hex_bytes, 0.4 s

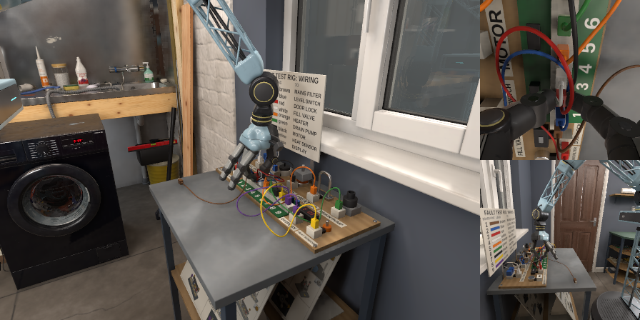R 48 384 861, -6 99 11, -88 0 -47, 6, tips 0 -15 175, 30 108 169, 0 14 178, -30 108 170. Base. Camera 447, -1 36 93, 100 2 0

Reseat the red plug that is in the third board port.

7EE7FD79A80286D7FFFFF8008008008007978358008008008007BD827800800800
